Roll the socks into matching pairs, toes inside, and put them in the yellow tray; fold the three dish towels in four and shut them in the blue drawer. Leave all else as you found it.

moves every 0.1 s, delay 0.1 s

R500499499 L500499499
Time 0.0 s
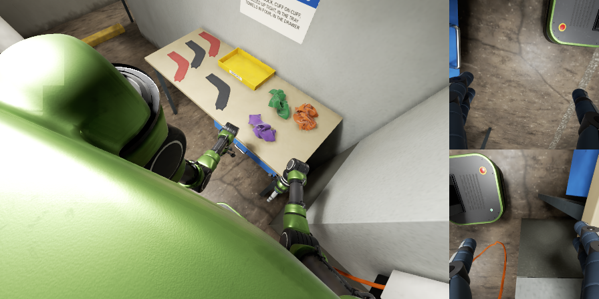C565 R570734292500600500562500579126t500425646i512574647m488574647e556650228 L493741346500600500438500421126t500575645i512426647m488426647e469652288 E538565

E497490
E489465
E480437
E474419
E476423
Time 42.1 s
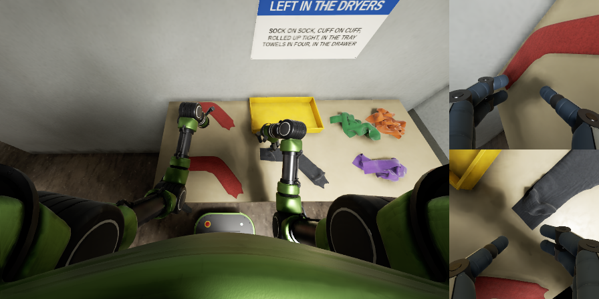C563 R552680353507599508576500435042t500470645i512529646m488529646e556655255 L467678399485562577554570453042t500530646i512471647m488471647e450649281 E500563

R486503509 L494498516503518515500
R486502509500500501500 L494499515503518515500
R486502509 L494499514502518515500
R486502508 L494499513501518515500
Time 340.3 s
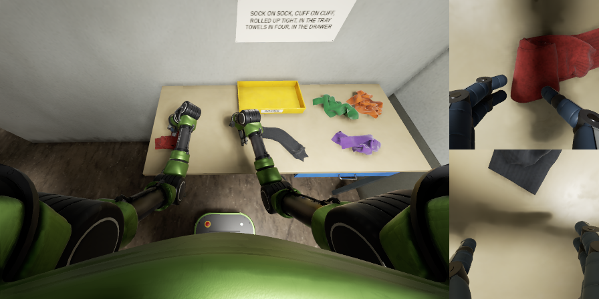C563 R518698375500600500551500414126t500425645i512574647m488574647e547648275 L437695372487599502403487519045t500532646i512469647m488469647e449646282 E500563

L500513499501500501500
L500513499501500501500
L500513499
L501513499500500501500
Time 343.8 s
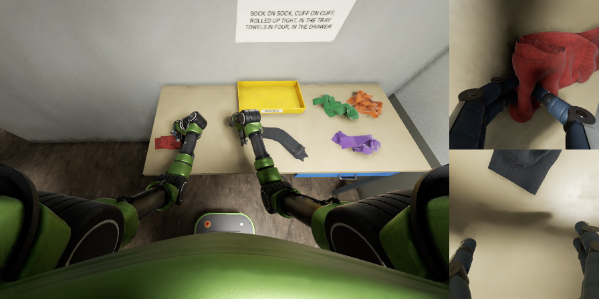C564 R522701375500600500551500414126t500425645i512574647m488574647e551651275 L438709374470595507407470519015t500518646i512486647m488486647e455648282 E500563

L496500500501500505500i500507499m500507499
L496500500501500505500i500508499m500508499
Li500507499m500507499
Lt500498499i500507499m500507499
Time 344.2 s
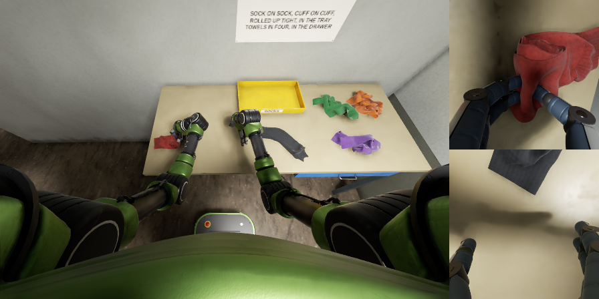C564 R522701375500600500551500414126t500425645i512574647m488574647e551651275 L437709374465593507408464519012t500520646i512490648m488490648e456648283 E500563

Li500508499m500508499
Li500503499m500503499
Lt500487496i500509496m500509496
Lt500478491i500515492m500515492
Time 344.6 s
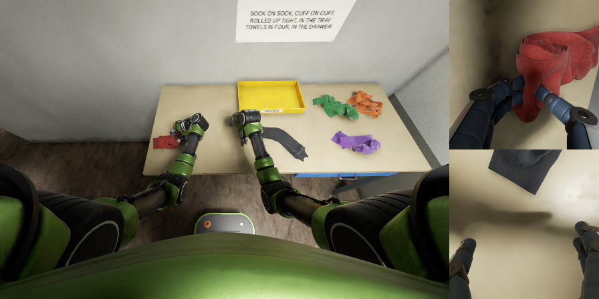C564 R522701375500600500551500414126t500425645i512574647m488574647e551651275 L437709374463593507409463519011t500522646i512494648m488494648e456648283 E500563

Lt500472487i500520489m500520489
Lt500474488m500519490
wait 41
L499496499500500497500
L498493500499499494500
L496489500498498489500
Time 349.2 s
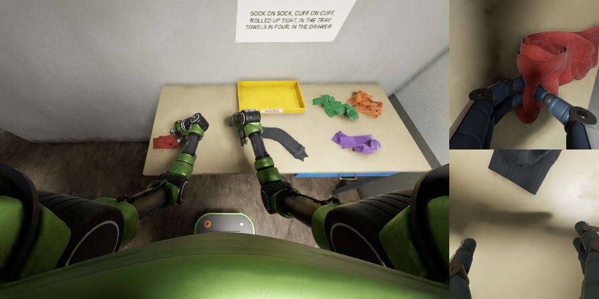C564 R522701375500600500551500414126t500425645i512574647m488574647e551651275 L437709374464593507409463519006t500519645i512495647m488495647e456648283 E500563

L495487500497498485500
L494485500497497481500
L493484500497496479500
L493484499497496478500
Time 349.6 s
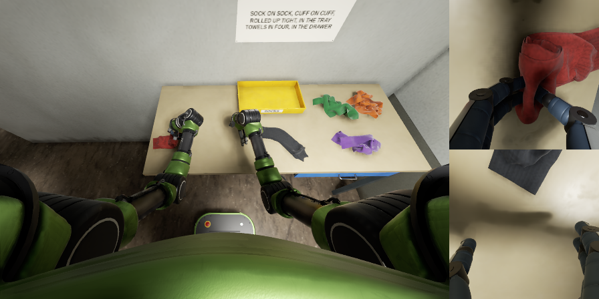C564 R522701375500600500551500414126t500425645i512574647m488574647e551651275 L436706374477597504404476517006t500519645i512495647m488495647e453648283 E500563

L494484499498495478500
L494485498498495478500
L494486498498495478500i500519490
L494488497498495477500
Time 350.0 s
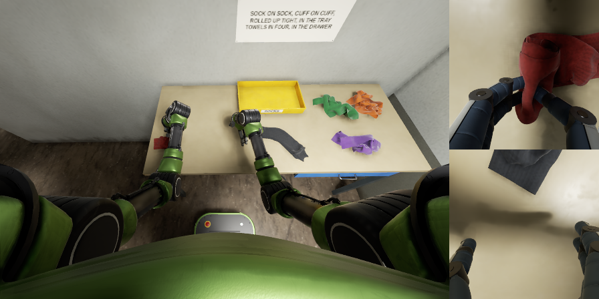C563 R518698375500600500551500414126t500425645i512574647m488574647e547648275 L430699373500600501401500512006t500518645i512495647m488495647e445645284 E500563

L494490497498495477500
L493492496498495477500
L492494496498494477500
L490497496499494477500
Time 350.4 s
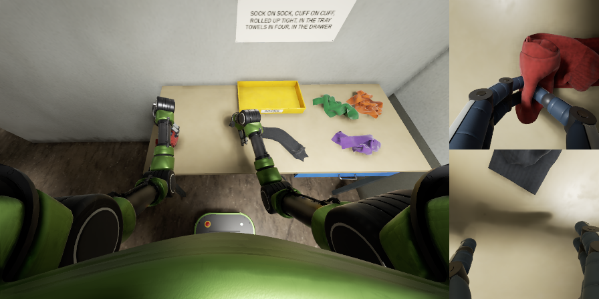C563 R518698375500600500551500414126t500425645i512574647m488574647e547648275 L428695373524597499403524506006t500518645i512494647m488495647e440644286 E500563

L488498495500494477500
L486499494500494478500
L484499493501493478500
L483500493501493478500t500477490
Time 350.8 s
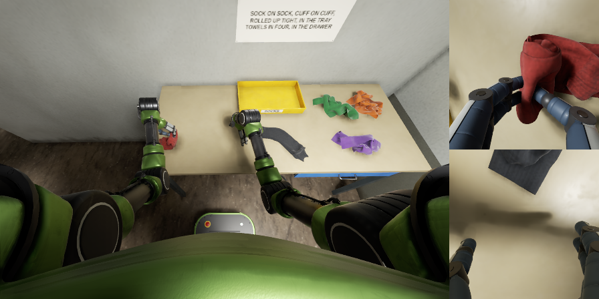C563 R518698375500600500551500414126t500425645i512574647m488574647e547648275 L425695371547588501412547500006t500517644i512494648m488494648e434643287 E500563

L482500493501493478500
L482500494501494479500
L482501494501494480500
L482503494501494482500
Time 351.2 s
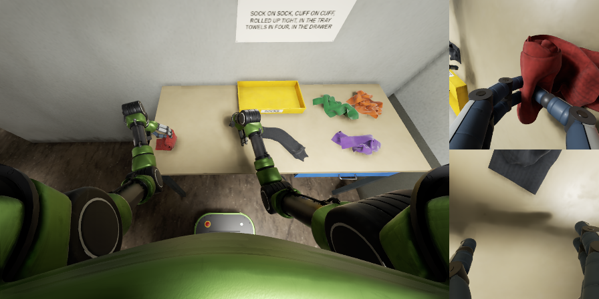C563 R518698375500600500551500414126t500425645i512574647m488574647e547648275 L421695370566575505425566495006t500517644i512494648m488494648e428642287 E500563

L482505493502495484500
L482506494502495486500
L484508494502496487500
L487510495501496490500
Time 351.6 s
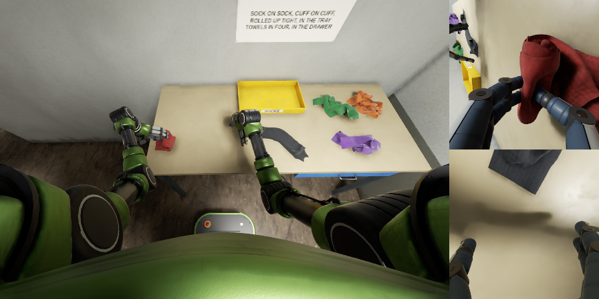C563 R518698375500600500551500414126t500425645i512574647m488574647e547648275 L415696368578562510439579492006t500516644i512493648m488494648e422640287 E500563

L490511496501497493500
L494511497m500520489
L496509498
L499506498500500500500
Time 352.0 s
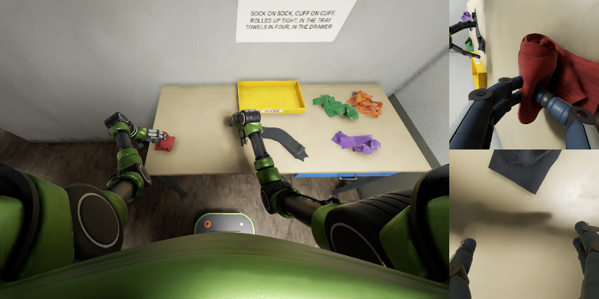C563 R518698375500600500551500414126t500425645i512574647m488574647e547648275 L411699367583554514447584491005t500516644i512493648m488494648e418639288 E500563

hold
hold
hold
hold
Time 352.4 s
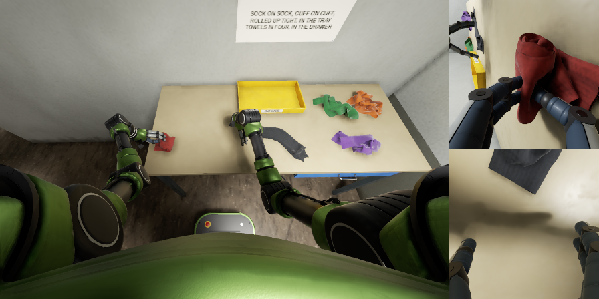C563 R518698375500600500551500414126t500425645i512574647m488574647e547648275 L411701367583554514447584491005t500516644i512493648m488493648e418638288 E500563

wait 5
L502499499499500505500
L502499499499500510500t500481492i500517491m500517491
L503499499498500515500t500489497i500506495m500506495
L503499499498500517500t500496501i500496498m500496498
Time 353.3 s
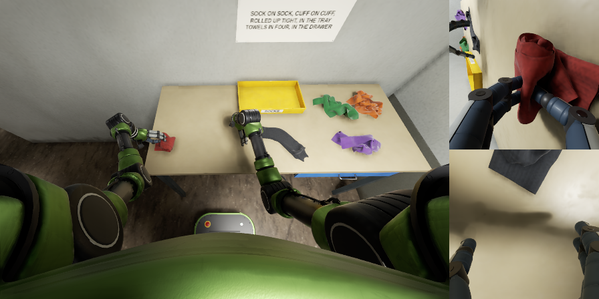C563 R518698375500600500551500414126t500425645i512574647m488574647e547648275 L411701367580559513442581490006t500516644i512493648m488493648e419639288 E500563

L503499500497500518500t500498502i500495499m500494499
L503499500497500518500i500496499m500496499
L503499500497500519500t500498500i500498499m500498499
L503499500497500519500
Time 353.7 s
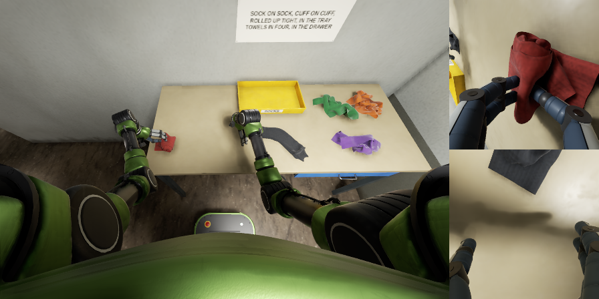C563 R518698375500600500551500414126t500425645i512574647m488574647e547648275 L411701367567573511428568488012t500515646i512486647m488486647e424642286 E500563

L504499499497500520500i500500499
L504499500497500520500t500498499i500501499m500501499
L504500499497500520500i500502499
L504501500496500520500m500502499
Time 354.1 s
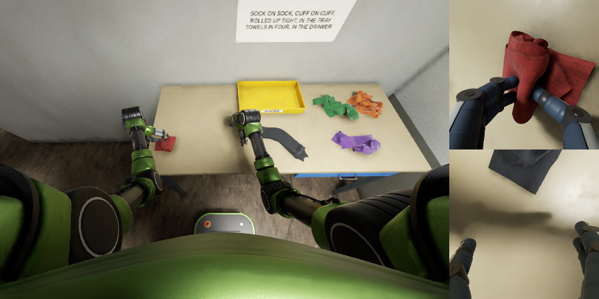C563 R518698375500600500551500414126t500425645i512574647m488574647e547648275 L412702367550586508415551486012t500514646i512485646m488485646e429643284 E500563

L504500500496500521500t500497499i500500499m500500499
L504500500497500521500t500495498i500502499m500503499
L505500500497500521500t500491497i500505499m500505499
L505501499497500519500t500488495i500508498m500509498
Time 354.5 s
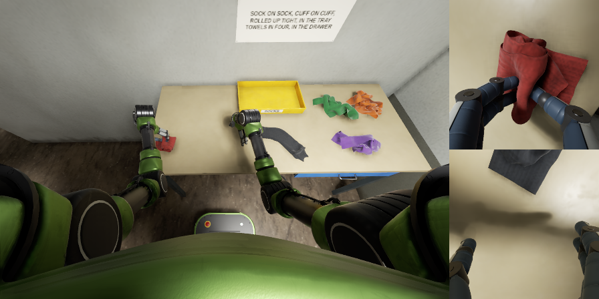C563 R518698375500600500551500414126t500425645i512574647m488574647e547648275 L412702368530595505406531484011t500513645i512485646m488485646e433644284 E500563

L504501499498500514500t500488494i500509497m500509497
Lt500490495
Lt500492496i500506498m500506498
Lt500493497i500505499m500505499
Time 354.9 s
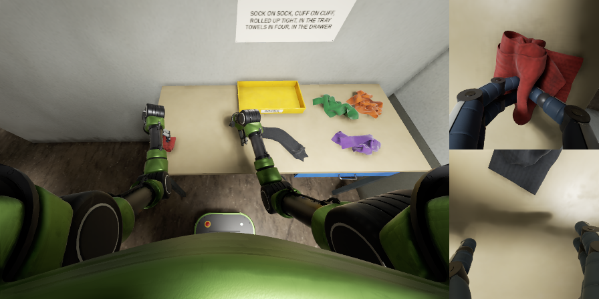C564 R522701375500600500551500414126t500425645i512574647m488574647e551651275 L417705368516599503403517485007t500511644i512487645m488487645e441647284 E500563

L500500499500500501500
Lt500492497
hold
hold
L500500499500500501500t500494498i500504499m500504499
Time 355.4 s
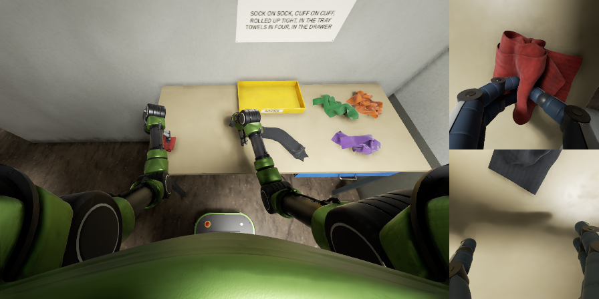C563 R518698375500600500551500414126t500425645i512574647m488574647e547648275 L413703368515599503403516484008t500512645i512487646m488487646e437645284 E500563

L498500499499500502500t500502499i500497500m500497500
Lt500514501i500487501m500487501
L497500499499500503500t500520501i500483501m500483501
L497500498500500503500t500519500i500483500m500483500
L497499498500500503500t500511500i500486500
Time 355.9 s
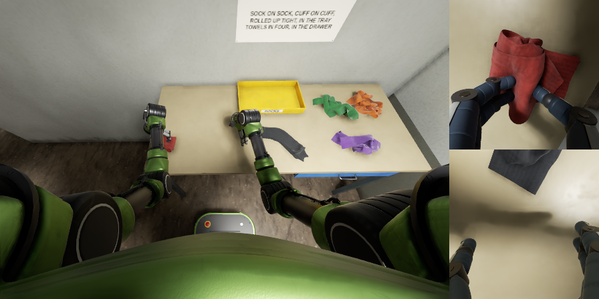C563 R518698375500600500551500414126t500425645i512574647m488574647e547648275 L412703368514599502402514484028t500523646i512478646m488477647e437645284 E500563

L497499498500500503500t500504500i500490500m500496500
L497499499500500503500i500493500
L497499499500500503500m500501500
L497499499499500503500i500499500
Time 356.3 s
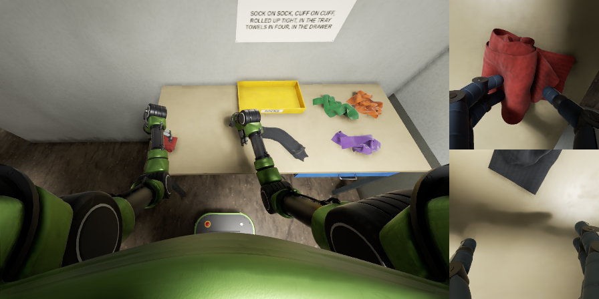C563 R518698375500600500551500414126t500425645i512574647m488574647e547648275 L411703367511599502402511484050t500533646i512464646m488467647e437645284 E500563

L497499499499500503500i500501501
L497499498499500504500i500502501
L497499498i500503501
L498499498500500503500i500504500
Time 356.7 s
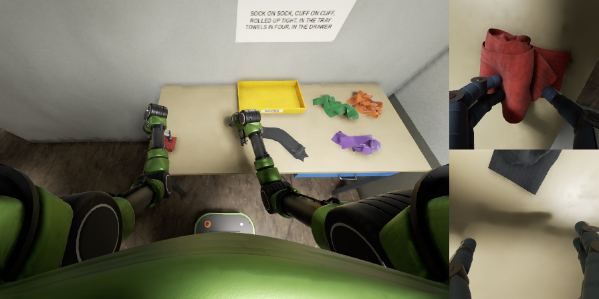C563 R518698375500600500551500414126t500425645i512574647m488574647e547648275 L410703367507600501402507484051t500533646i512463647m488468647e437645284 E500563

L497499498500500503500i500504500
L497499499500500503500i500504500
L498499499
Li500503500
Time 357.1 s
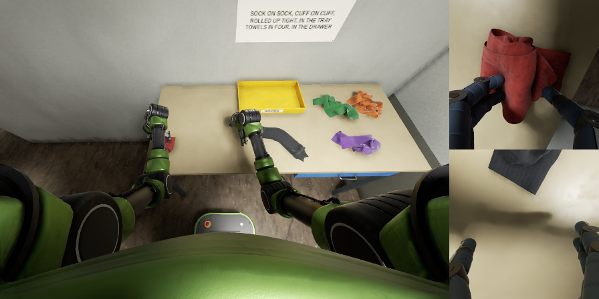C563 R518698375500600500551500414126t500425645i512574647m488574647e547648275 L408703367504600501401504484049t500533646i512467647m488468647e438645284 E500563

L500499499500500501500
Li500502499
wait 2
L500495499
L501490499500500501500i500499500
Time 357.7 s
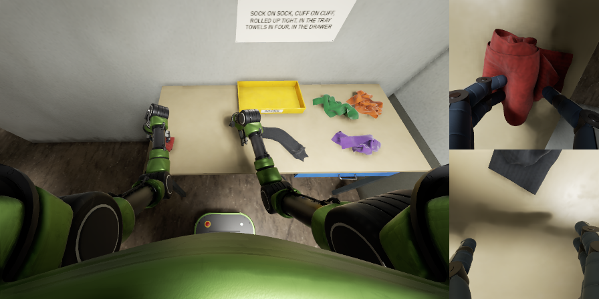C563 R518698375500600500551500414126t500425645i512574647m488574647e547648275 L408703367503600500401503484047t500533646i512470646m488468647e438645284 E500563

L501486499
L501485499500500502500
L500485499
L500484499
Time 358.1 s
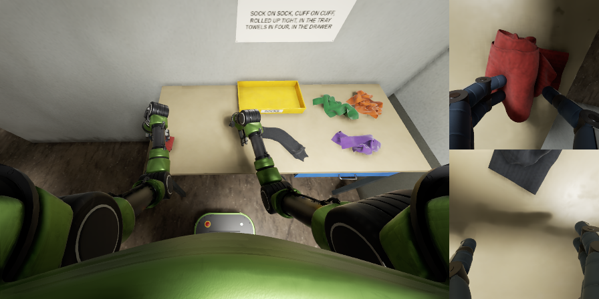C563 R518698375500600500551500414126t500425645i512574647m488574647e547648275 L408699367502600500401502484048t500533646i512469646m488468647e438645284 E500563

L500484499500500501500
L501484499499500502500
L505488500499500503500
L510491501499500504500
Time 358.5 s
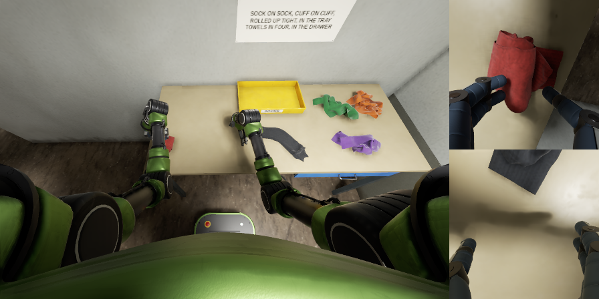C563 R518698375500600500551500414126t500425645i512574647m488574647e547648275 L408695367500600500401500484048t500533646i512469646m488468647e438645284 E500563

L513494501500500504500
L515496502500500504500
L515496501499500504500
L515497501499500504500
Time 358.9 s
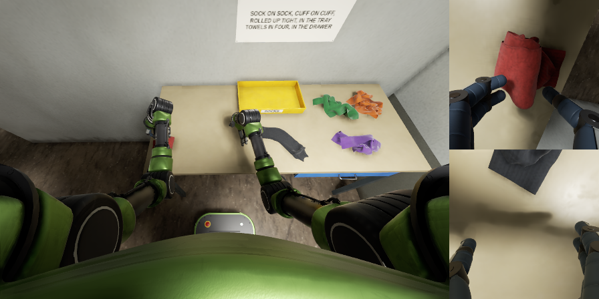C563 R518698375500600500551500414126t500425645i512574647m488574647e547648275 L412693367496600499401496484048t500533646i512469646m488468647e440645284 E500563

L515496501499500504500
L515496501499500505500
L516496502499500505500
L515496502
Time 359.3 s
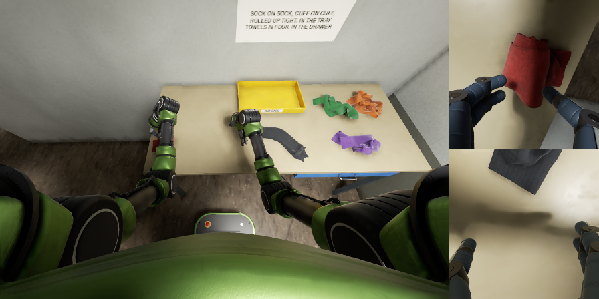C563 R518698375500600500551500414126t500425645i512574647m488574647e547648275 L416692368491600498402491484048t500533646i512469646m488468647e442644285 E500563

L511497501500500503500
hold
hold
hold
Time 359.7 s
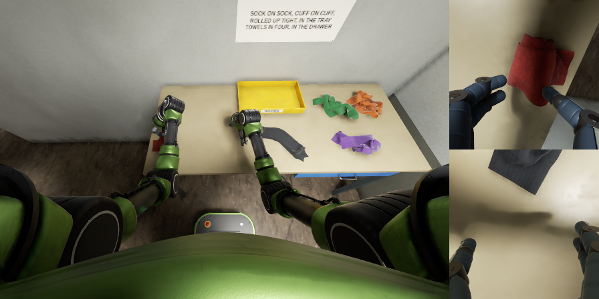C563 R517698375500600500551500414126t500425645i512574647m488574647e547648275 L419691369488599498402488484048t500533646i512469646m488468647e444644286 E500563

hold
L501501497500502500500
L502502496500503500500
L503503494500504500500
L503503493500505500500
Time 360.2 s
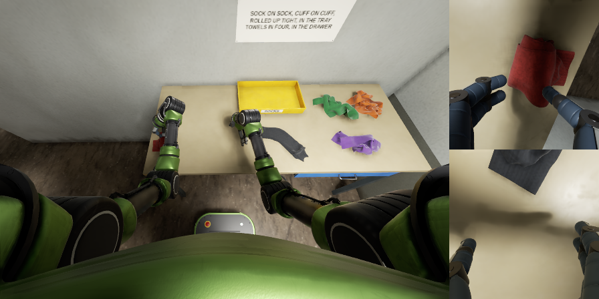C563 R518698375500600500551500414126t500425645i512574647m488574647e547648275 L419692368488599498402488485048t500533646i512469646m488468647e444644285 E500563

L502503493500505499500
L502503493500505499500
hold
hold
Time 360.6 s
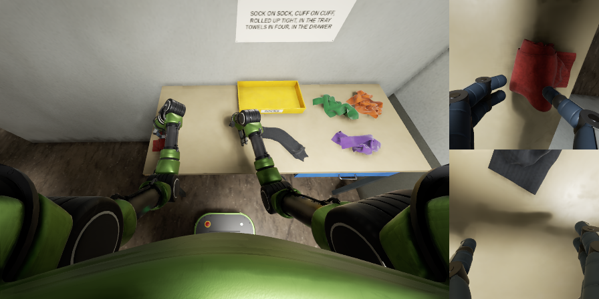C563 R518698375500600500551500414126t500425645i512574647m488574647e547648275 L420693366488599499401488491048t500533646i512469646m488468647e444646283 E500563

hold
hold
L501503498500500502500t500502500i500497501m500497500
L501507498500500503500
L501511498500500504500t500502500i500497500m500498500
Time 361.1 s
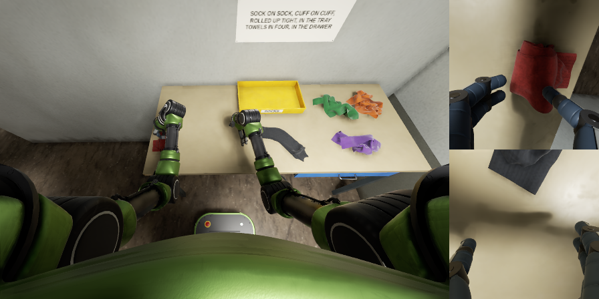C563 R518698375500600500551500414126t500425645i512574647m488574647e547648275 L420694366488599499401488491049t500534646i512468647m488467647e444646282 E500563

L501513499500500504500
L501513499500500504500
L501513499500500504500
L501513500500500504500
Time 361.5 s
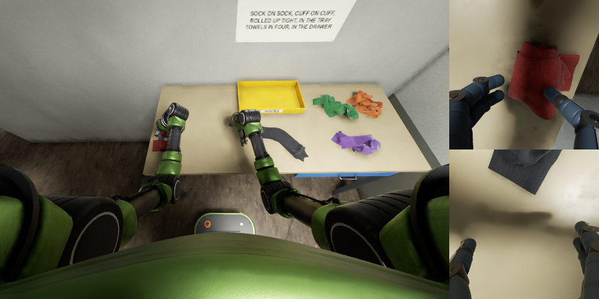C563 R518698375500600500551500414126t500425645i512574647m488574647e547648275 L420698366483599498402483491052t500535646i512466646m488466647e445646281 E500563

L501514499500500504500
L501513499500500504500
L501513499500500504500
L501513499500500504500
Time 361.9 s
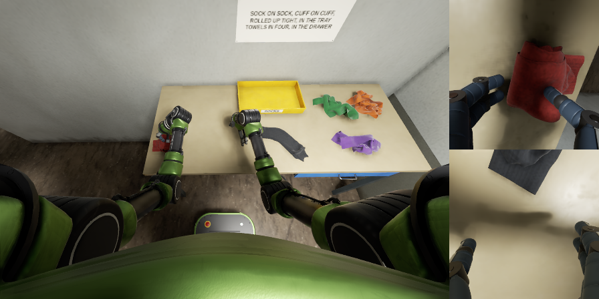C563 R518698375500600500551500414126t500425645i512574647m488574647e547648275 L420702366479598498403479492052t500535646i512465646m488466647e446646282 E500563

L501513499
L500509499500500503500
hold
hold
